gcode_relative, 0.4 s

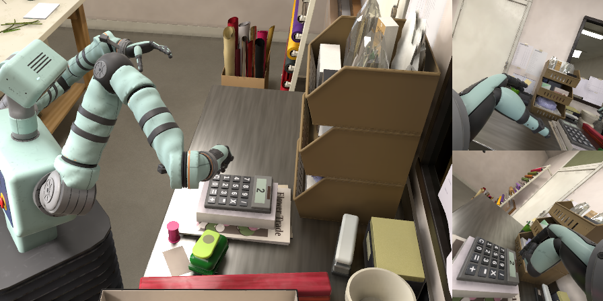R 390 -399 202, 36 15 -92, 86 34 39, 0, tips 18 37 67, 15 40 104, 5 36 63. L 478 87 255, -8 -97 -24, -94 16 -31, 81, tips 13 10 103, 18 -89 104, 3 -89 105. Camera -102 -1097 951, 45 63 -63, 81 -58 0

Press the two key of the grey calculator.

T1 G91 G1 X-19.3 Y-22.9 Z13.0
T2 G91 G1 X-0.5 Y-0.2 Z0.2
